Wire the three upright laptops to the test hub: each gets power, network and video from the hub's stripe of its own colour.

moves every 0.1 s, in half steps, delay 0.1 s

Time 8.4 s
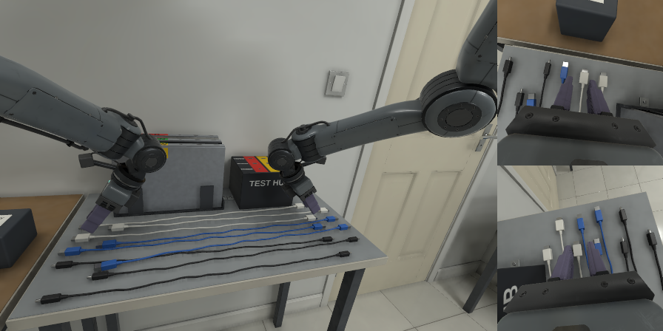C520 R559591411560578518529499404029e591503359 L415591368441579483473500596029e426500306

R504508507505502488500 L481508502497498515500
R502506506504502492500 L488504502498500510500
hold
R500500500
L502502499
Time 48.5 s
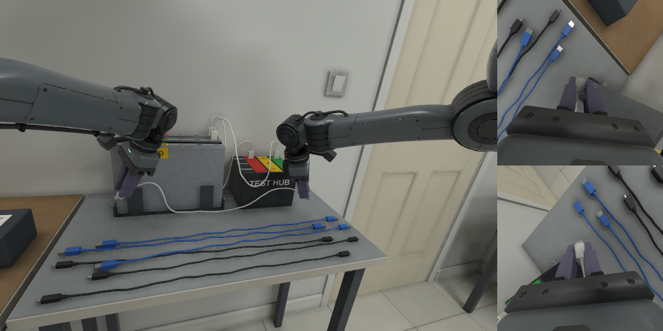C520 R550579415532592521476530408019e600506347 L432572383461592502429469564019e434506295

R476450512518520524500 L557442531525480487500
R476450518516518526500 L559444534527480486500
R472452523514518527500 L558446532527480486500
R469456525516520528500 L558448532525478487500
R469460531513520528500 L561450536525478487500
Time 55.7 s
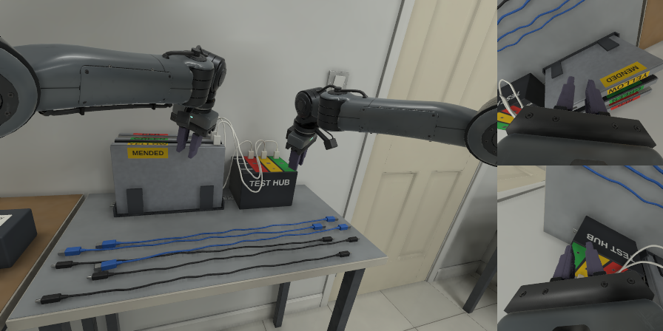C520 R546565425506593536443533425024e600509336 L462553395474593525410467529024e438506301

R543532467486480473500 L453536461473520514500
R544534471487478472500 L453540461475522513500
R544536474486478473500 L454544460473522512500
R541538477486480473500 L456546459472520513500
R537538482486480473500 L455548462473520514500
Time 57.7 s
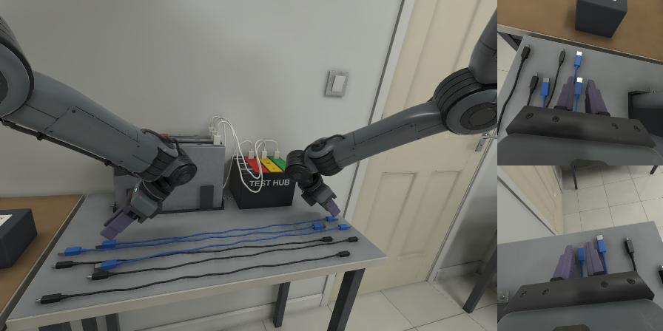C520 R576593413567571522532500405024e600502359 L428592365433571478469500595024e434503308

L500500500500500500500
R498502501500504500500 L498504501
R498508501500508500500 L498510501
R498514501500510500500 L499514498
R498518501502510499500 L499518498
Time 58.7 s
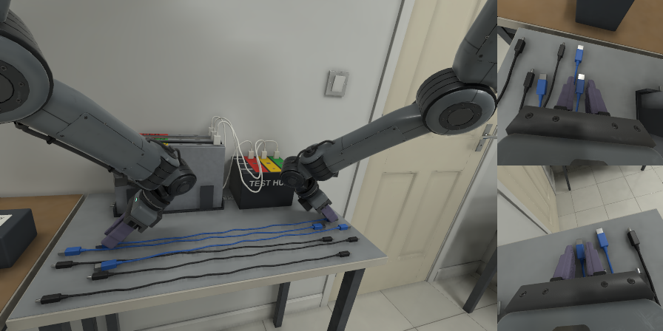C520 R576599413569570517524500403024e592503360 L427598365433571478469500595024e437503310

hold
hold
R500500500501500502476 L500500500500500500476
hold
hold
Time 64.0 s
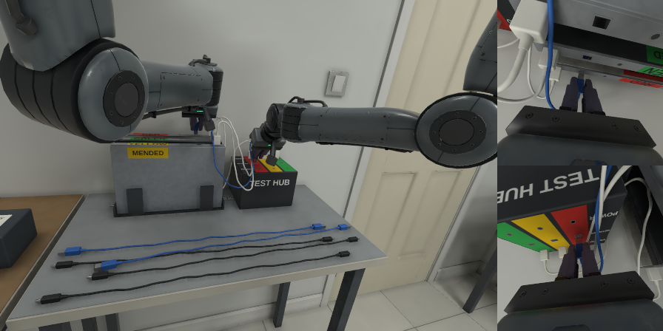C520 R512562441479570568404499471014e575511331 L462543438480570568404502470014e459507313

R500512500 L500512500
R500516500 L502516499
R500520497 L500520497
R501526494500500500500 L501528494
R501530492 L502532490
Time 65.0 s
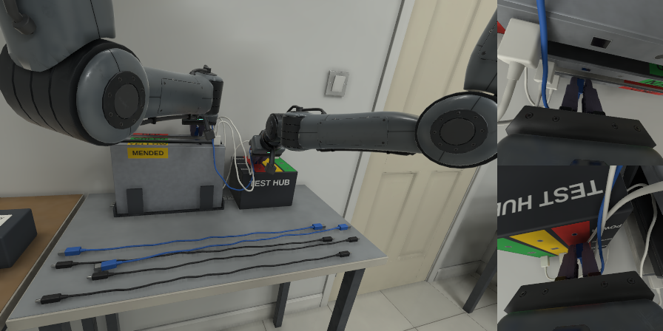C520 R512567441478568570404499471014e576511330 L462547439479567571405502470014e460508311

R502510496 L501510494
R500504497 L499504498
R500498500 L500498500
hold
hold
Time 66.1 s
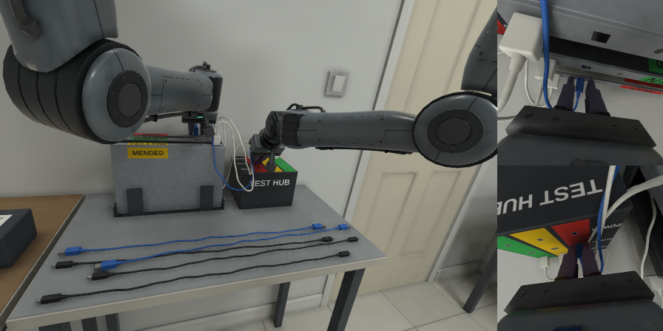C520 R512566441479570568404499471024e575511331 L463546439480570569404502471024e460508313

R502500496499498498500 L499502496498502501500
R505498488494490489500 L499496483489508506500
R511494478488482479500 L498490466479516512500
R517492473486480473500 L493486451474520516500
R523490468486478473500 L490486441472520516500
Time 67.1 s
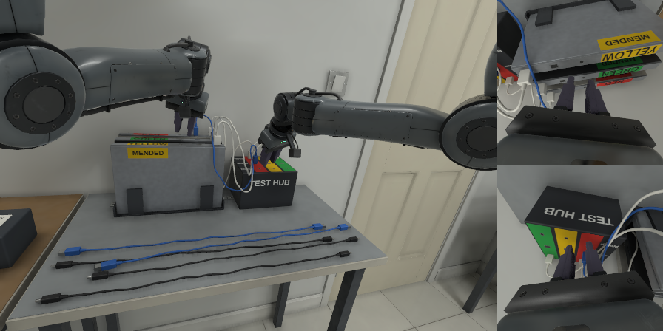C520 R523563427490587548421522442024e590511335 L456541414480587546403476503024e444508302

R539512463486480473500 L464516426473522514500
R538516464486480473500 L461524428473520514500
R539520465486478473500 L460530432473520514500
R539524468486478473500 L461538437473520514500
R538526471486480473500 L460544439473520514500
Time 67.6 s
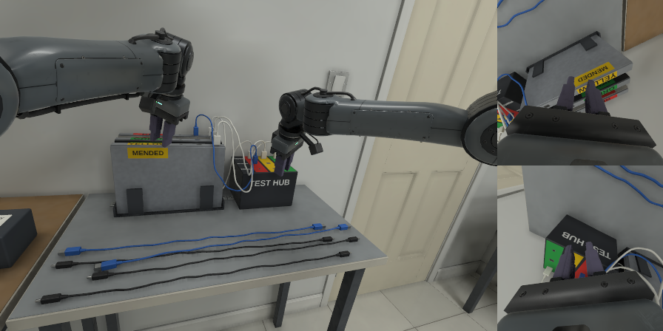C520 R533566418503593536440531426024e597509338 L447546396476593529409468527024e439507293

R535528474487480475500 L458548444472522513500
R535530474486480473500 L458550446472522513500
R536532475486480473500 L459554448475522513500
R533534478484480474500 L458556452475522513500
R532534479484478474500 L459558453473522514500
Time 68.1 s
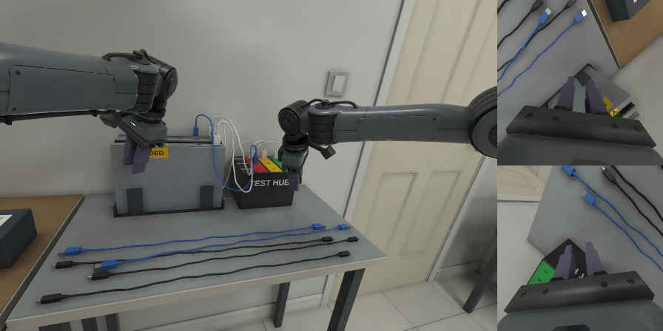C520 R543574410522594526464532412024e602507343 L436560380467594511422467553024e434506286

R532534482487478475500 L460560455474520516500
R533534483487480475500 L459560456474520516500
R532534482486480473500 L458558459473520514500
R528532484486478473500 L461558462472520513500
R530530486486478473500 L462556464473520512500
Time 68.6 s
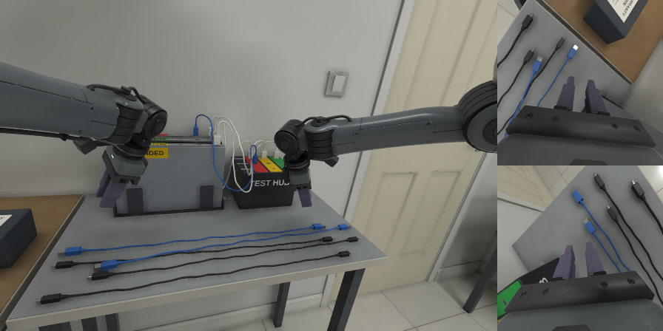C520 R553585405542589519493524403024e601506349 L423578367453588493441475577024e427503287

R527528486487480475500 L468550467475522513500
R524526488487480475500 L469546469475522513500
R521522491486480473500 L471538475475520513500
R518518493486480473500 L477532478475522513500
R513510494487480475500 L484522484475522513500
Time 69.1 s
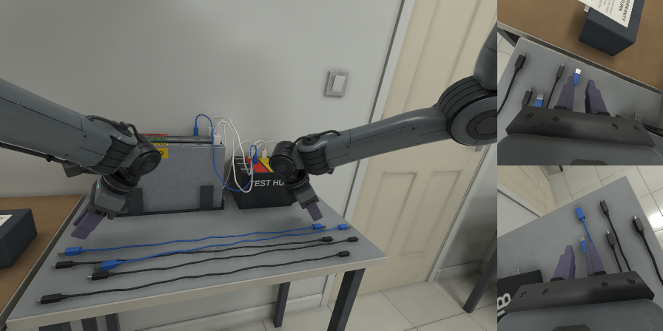C520 R559591402559579518515511402024e597505353 L415590359441579484459488590024e424501293

R509504498488482479500 L490512490475518513500
R504502499493490488500 L496504498485512507500
R501500502
hold
R502500499500500500500
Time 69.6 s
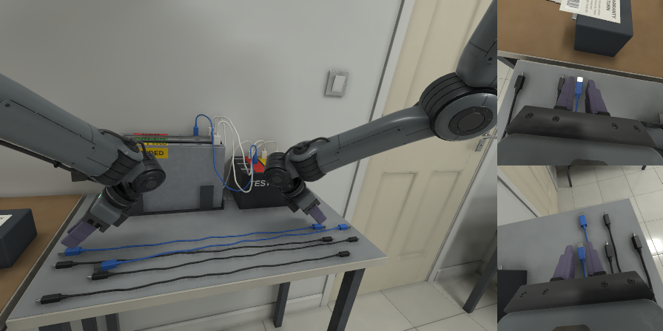C520 R561593401568571520528500404024e592504356 L412593357432571480472500596024e424500299

hold
R500506500 L500506500
R500514500 L500512500498500501500
R500518500500498500500 L500518500
R501520502 L501520502
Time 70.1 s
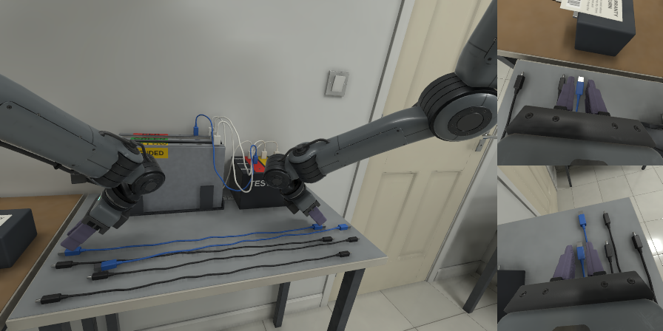C520 R561594401568571520528500404024e591505356 L412594356432571480472501596024e425500300

R500520500 L500518500
R500516500 L498516501
R500512500 L500512500
R498508501 L501508502
L500506500
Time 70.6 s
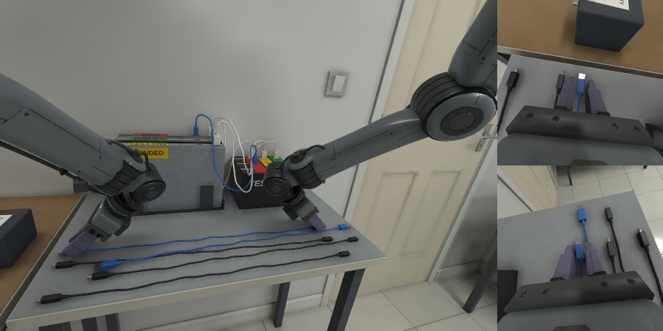C520 R562599401568571520529500404024e588505356 L412599357432571480472501596024e427501303

R500504500
hold
R500504500501500502476 L499498498501500502476
hold
hold
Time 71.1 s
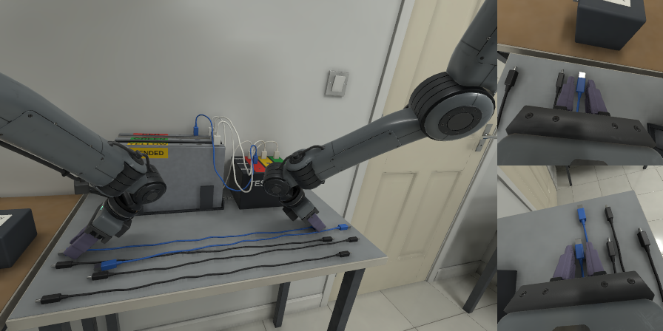C520 R562599401568570520529499404024e587505356 L412600357432570480472500596024e427501303

hold
hold
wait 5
L498500504
hold
hold
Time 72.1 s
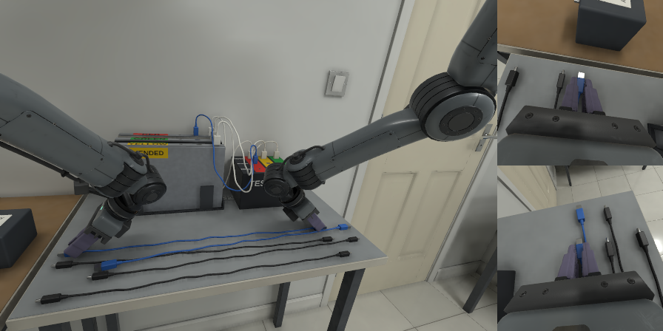C520 R562599400568570520529499404014e587505356 L412600356432570480472500596014e427501303

hold
R495498507509508514500 L504490507512490493500
R492492509515516524500 L511480514523482487500
R490484510516520528500 L517470517525480487500
R489478509514522527500 L525462521527478486500
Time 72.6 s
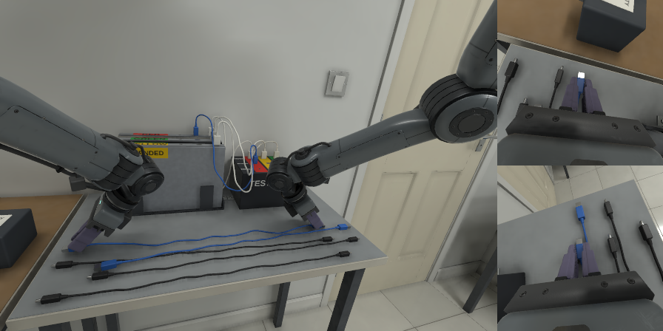C520 R561598402561577520521508403014e591505355 L414597359438576482464492593014e426501299

R492472512513522525500 L528456524527478486500
R489468515514520527500 L529450528525478487500
R487466516514520527500 L534446532524478485500
R488462517513522525500 L538442533524478485500
R487460519513522525500 L536438535525478487500
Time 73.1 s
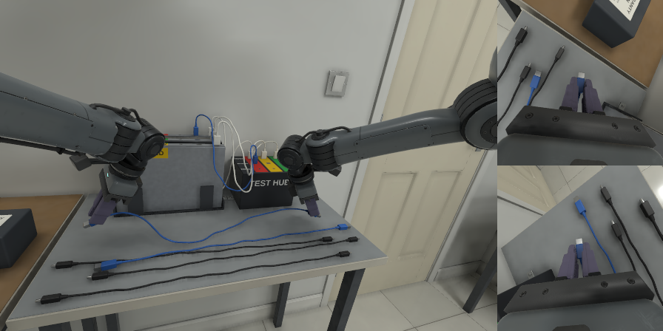C520 R557588406542588520493525403014e603505347 L424581367454588492441476577014e428503288

R485458520514520527500 L536436538525478487500
R485456523514520527500 L540436539525478487500
R486454524513522525500 L542436541527478488500
R484454524513522525500 L541436544527478488500
R482454525513522525500 L540434545525478487500
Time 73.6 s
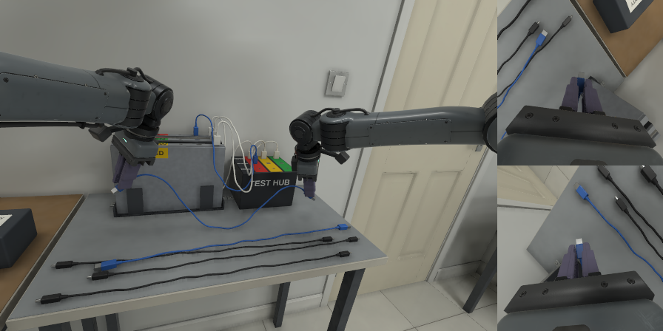C520 R554577411525594524469532410014e606506341 L433565377464593505425468558014e433505286

R483454530516522526500 L544436547528480487500
R481456534516522526500 L544438550528480487500
R481458534516520526500 L545442551527480488500
R481460537516520526500 L545446554528480487500
R481464539514520527500 L543450555527480486500
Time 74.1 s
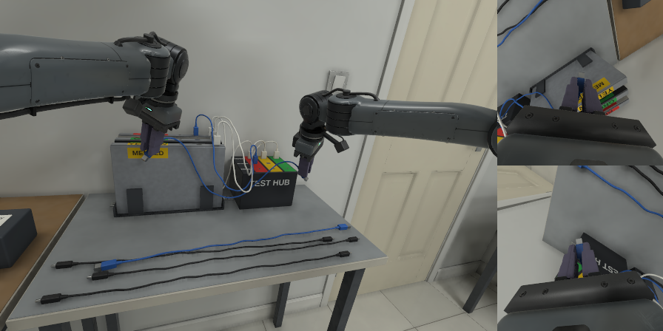C520 R549565420508593535444533424014e604508334 L446548390473593523412466532014e437507290

R478470542514520527500 L542456556527480486500
R477476545514520527500 L540464561527480486500
R477482548514520527500e444510479 L538472562528482484500
R477494548514520527500 L538482562526480484500
R478500549514522527500 L535494562526478484500
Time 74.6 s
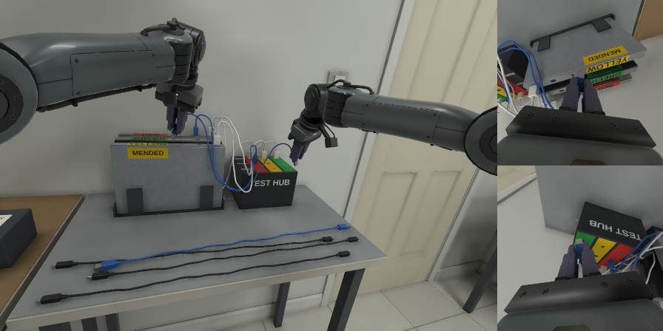C520 R543558432492588547423524441014e592511328 L457538407480588543403475507014e440507298

R481504549514522527500 L531502565527478486500
R481508547513520525500 L526508559527480486500e528502524
R481512539513520525500 L522512552527480486500e533506514
R485510536514520527500 L519514544525478487500e529504510
R489508525515520524500 L510510531524480488500e521504503
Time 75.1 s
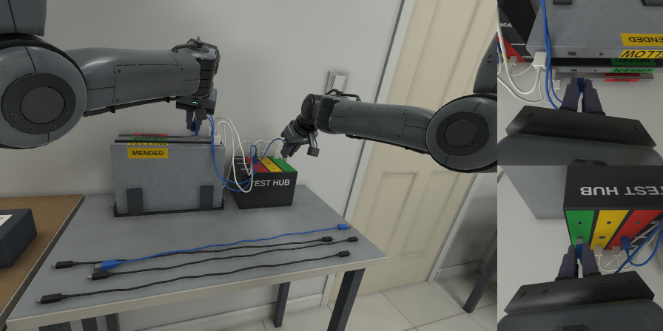C520 R537560446481576562408507462014e576511326 L465540424481577561402492480014e448508307

R494504515511518520500 L504506520522484489500
R498504507506510513500 L502506509515490493500
hold
R500498503501502502500 L501500502502498499500
hold
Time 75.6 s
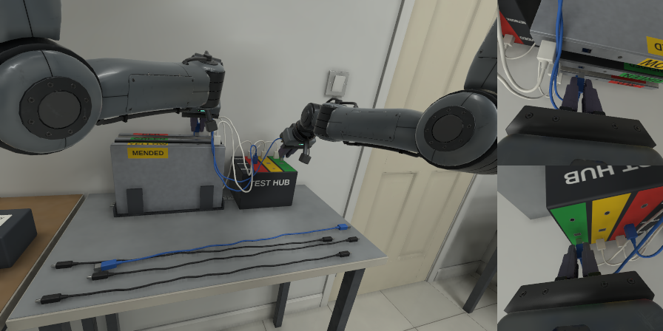C520 R536561448479570568404499471014e572511324 L465540427480571568404501471014e450508305

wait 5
L502500499
hold
hold
hold
R502504499502500499500 L500504500
R503508497 L503508500
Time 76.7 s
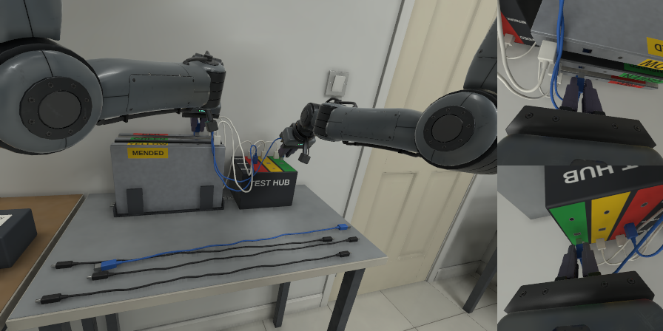C520 R536561448479570568404499471014e572511324 L466541427480571568404501471014e450509305

R503510497 L504512499501500502500
R501510502 L503512500
R500510500 L500512500
R500510500 L500512500
R502516499 L499514498
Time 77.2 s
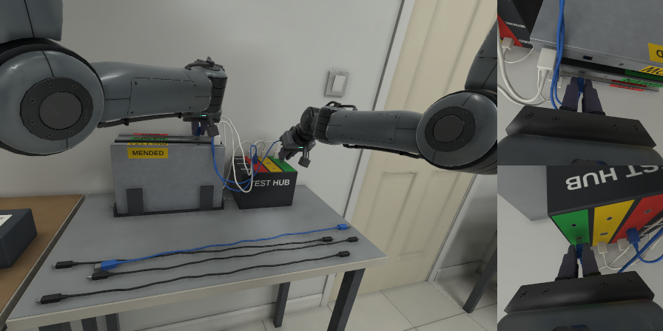C520 R536563448479570568404500471014e573511324 L466543427479570568404500471014e451509305

R502520499 L500520497
R502526496 L501528494
R502530493 L502530493
R502534490 L502534490494502499500
R502532490 L503534487
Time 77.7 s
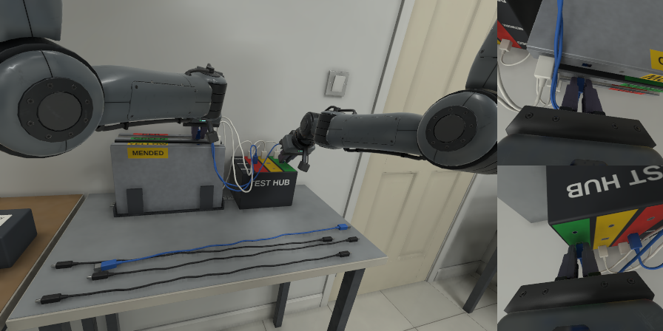C520 R537566448479569569404500471014e573511324 L466546427479569570405500470014e452509304

R502530490
R502528490
R502520493 L502520493
R502510496 L500510497
R500504497 L500504500
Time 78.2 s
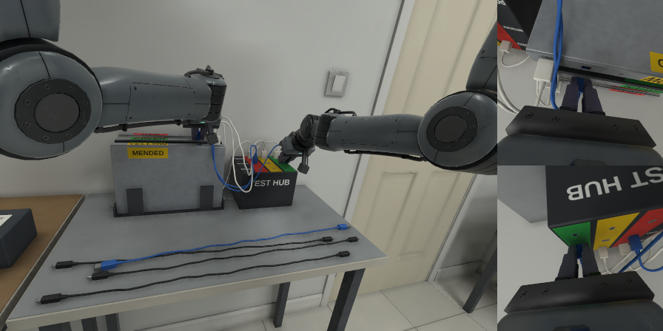C520 R537567448479568570404500471014e573511323 L466547426479569570404500471014e451509303

R500498500 L500500500
L500498500
hold
hold
hold
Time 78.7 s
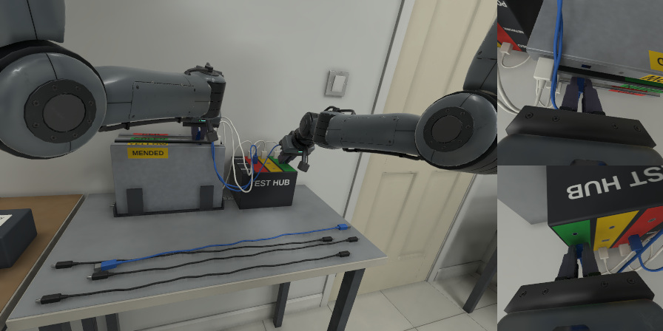C520 R537567448479570568404500471014e573511325 L466546427480571568404500471014e452509305

R500498500500500500510 L500498500500500500510
hold
hold
hold
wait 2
R500502497499498498500 L500502497498500501500
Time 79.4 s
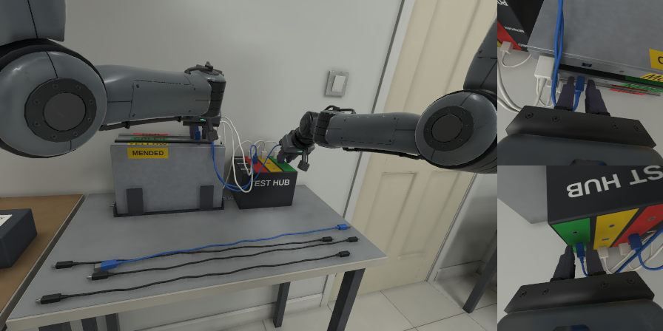C520 R537566448479570568404500471024e573511325 L466546427480571568404500471024e452509305

R505498491495490488500 L500498487489508506500
R512492480489482478500 L502492475482514510500
R515490472486480473500 L499490462476518512500
R523490468486480473500 L497490453473520514500
R526490463486480473500 L492492447473522514500
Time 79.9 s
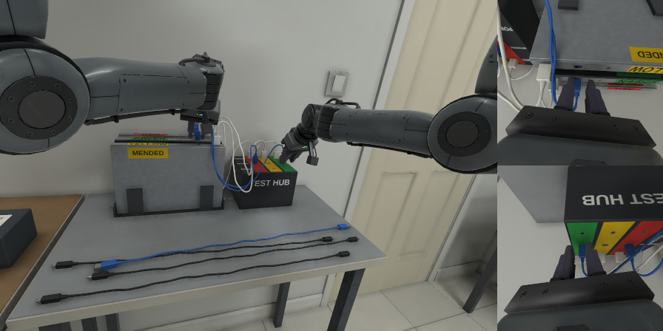C520 R540564442484580558411514456024e580512325 L466544419481580557402487485024e446508304

R531490459486480473500 L488496442472520513497
R534496456484478474500 L486504436472520513500
R535502458484478474500 L483510436473520512500
R537506459484478474500 L481518436473520512500
R537512459487478475500 L478524435472522513500
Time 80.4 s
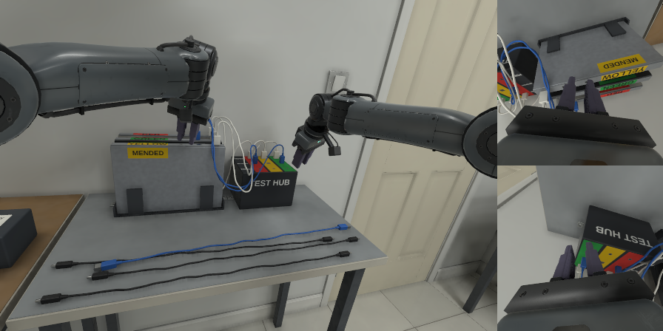C520 R548563432494589545426526438024e590511325 L462545403480589541403475507021e440507299

R535516461487476475500 L476528437472522513500
R538522461488478473500 L475534435472520513500
R538524464488478473500 L475538438473520512500
R536526465487480472500 L473542439472520510500
R536530468487480472500 L472546440471520511500
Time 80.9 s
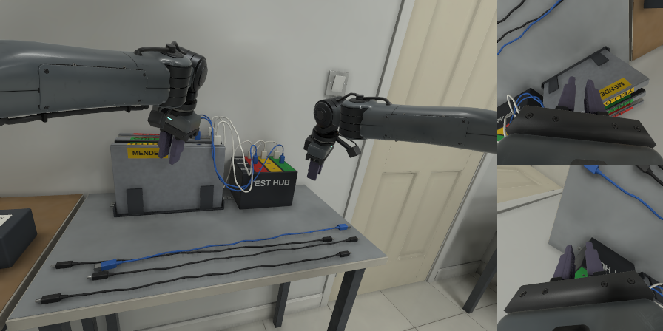C520 R559569421509593534449534421024e604509327 L456554386476595522411470534021e437507290

R535532471487480472500 L473548445472520513500
R534534469486480473500 L474552444472520513500
R533534470484480474500 L474552446473520512500
R532536473484480474500 L472552448473520512500
R529536476484480474500 L475554451472518513500
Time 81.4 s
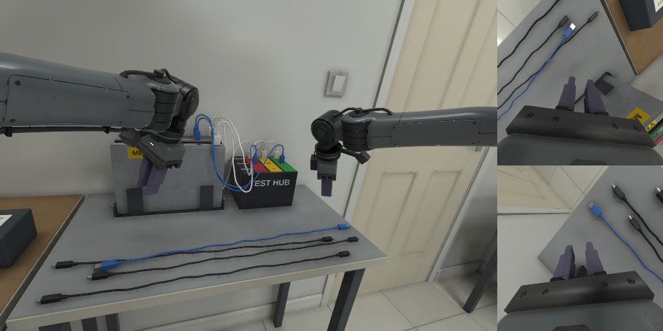C520 R569579412529592525477532408024e614505336 L447569369466594500425473560021e434506285

R529534479485478476500 L475554454472518513500
R527532480487476475500 L474552456472520513500
R526532481487478475500 L477550457472520513500
R526530484488480473500 L480546460472518513500
R524528485487480472500 L481542464472518513500
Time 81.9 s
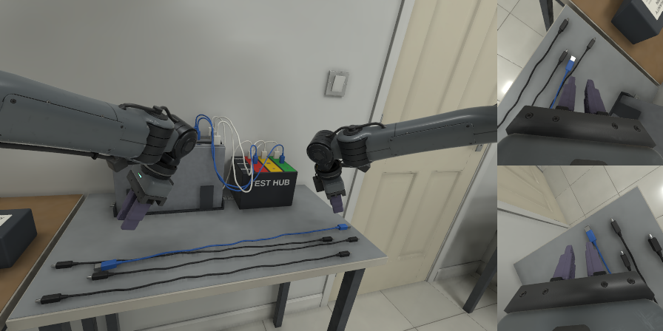C520 R576587407545587521501523403024e616503343 L441582357454587484439482577021e432505287

R523524487486478473500 L485540469473518512500
R517520489487478475500 L486532473472518513500
R516516492487480475500 L487524477472518513500
R512510495487482475500 L490514485479514512500
R507504496488482476500 L494508489485508510500
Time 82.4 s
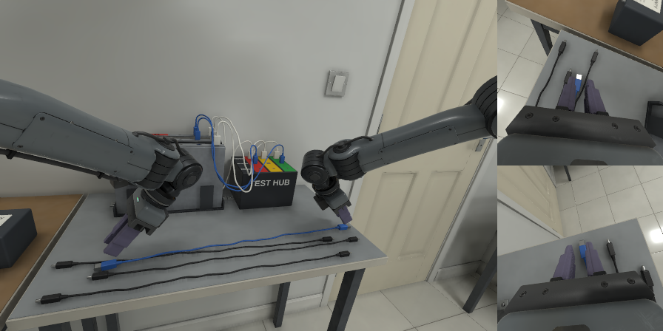C520 R582593404562575522525507403024e612501351 L437591350440575472455497589021e433505295

R503502497493488485500 L498504494491504505500
R500500500496496495500
hold
hold
R500506500500502500500 L500506500500500500503
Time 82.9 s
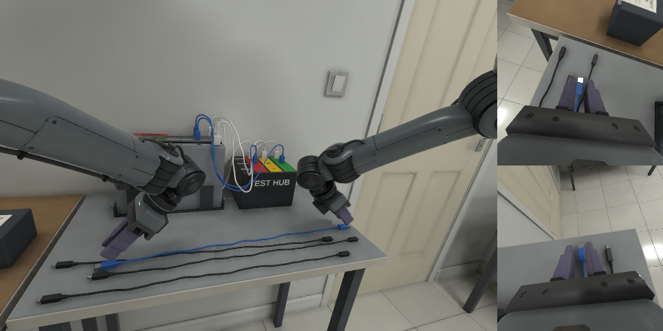C520 R582593404567571523532500405024e609501354 L436592349436571470457500590021e434505297

R499512498500504500500 L498512501
R499516498500506500500 L500518503
R499520498500506500500 L498520501
R497520500 L500518500500502500500
R498516501 L500516500
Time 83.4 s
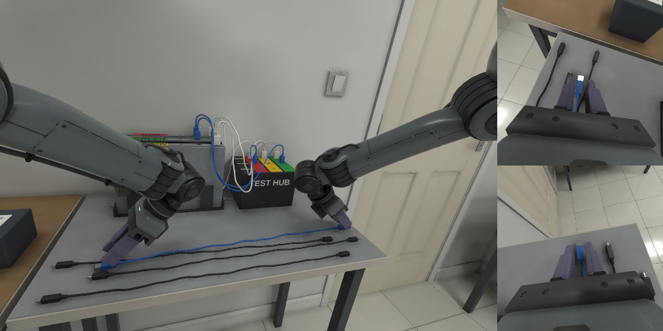C520 R582597403568570520528500404024e605502354 L436596349436571470457500591024e436506299

R500512500 L500514500
R500508500 L500510500
R500504500
hold
R501500502500500500476 L501500502500500500476
hold
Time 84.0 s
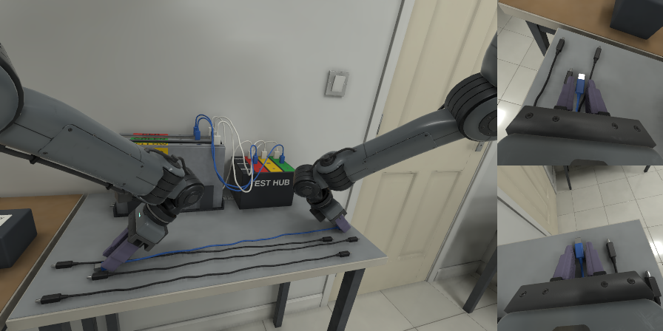C520 R582600403568571520528500404024e603503354 L436598349436571470458500591024e437506301

R500500500
hold
hold
hold
hold
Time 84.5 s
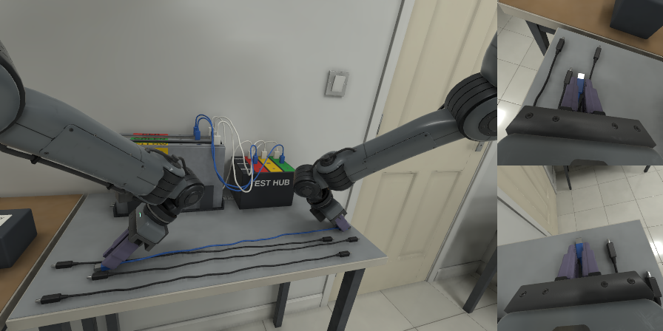C520 R582600403568570520528500404014e603503354 L436599349436571470458500591014e437506301

hold
R494492502505508509500 L502492506507494496500
R488486505510514518500 L507484512515488493500
R485482504512518521500 L513478515521486491500
R479476507513518523500 L515474518524484491500
R476470509513520525500 L515470524525482490500
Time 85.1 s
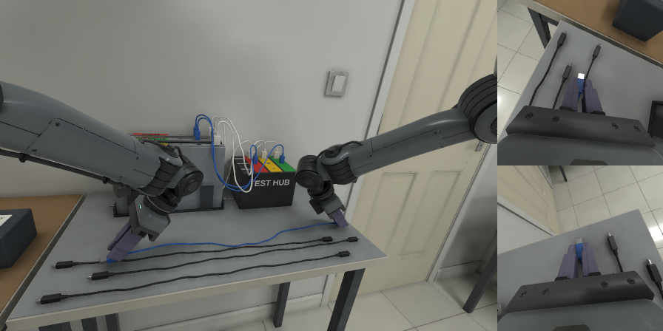C520 R579596404560577518517510402014e607503352 L438595352443578474450492586014e435506297

R475466513514520527500 L519466529527480488500
R472464516516520526500 L521460532528480490500
R467460517516520526500 L521458535528480490500
R464458519513520525500 L521456537528480487500
R464456519513520525500 L525454539528482487500
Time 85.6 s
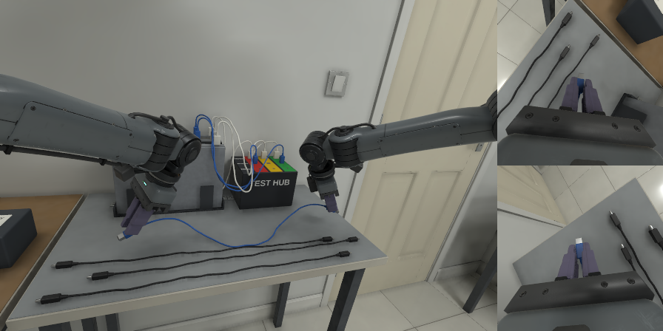C520 R571586408543588520494525403014e612503345 L443584360455588486433477571014e434506290

R463454521514520527500 L526452541527482488500
R461454522513520528500 L526452544527480488500
R458454524512522527500 L527450545528480487500
R456454526513522525500 L527450545528482487500
R456456526513522525500 L528450547527480488500
